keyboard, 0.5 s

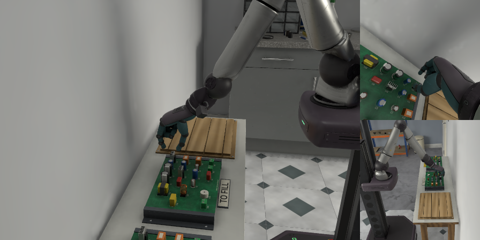R -29 502 976, -8 99 8, -98 -9 17, 17, tips 14 25 125, 15 70 125, 7 43 74, -10 41 66, -21 39 59. Base. Camera 586, 0 39 92, 100 1 0

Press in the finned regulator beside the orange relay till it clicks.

> d3 f5 w17 i1
